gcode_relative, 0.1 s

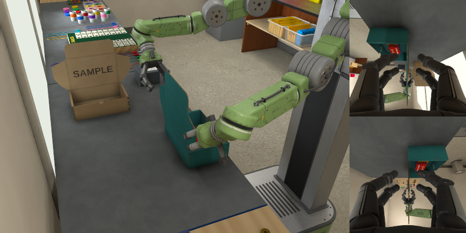R 620 -194 942, 0 71 -71, -100 -1 -1, 40, tips 18 -28 147, 18 28 147, -18 28 146, -18 -27 147. L 614 197 943, 2 -71 -70, 100 2 1, 40, tips 18 28 147, 18 -28 147, -18 -28 147, -18 28 147. Base. Camera 967 891 1534, -30 -78 -55, -93 36 0

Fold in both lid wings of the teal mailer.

T1 G91 G1 X-0.9 Y6.7 Z-5.8 A-0.3 B0.6 C-0.5 S31.7
T1 M100 (thumb) 0.0 2.0 0.0
T1 M100 (index) 0.0 -2.0 0.0
T1 M100 (middle) 0.0 -2.0 0.0
T1 M100 (ring) 0.0 2.0 0.0
T2 G91 G1 X0.3 Y-6.6 Z-6.8 A0.2 B0.4 C0.0 S31.8
T2 M100 (thumb) 0.0 -2.0 0.0
T2 M100 (index) 0.0 3.0 0.0
T2 M100 (middle) 0.0 2.0 0.0
T2 M100 (ring) 0.0 -2.0 0.0
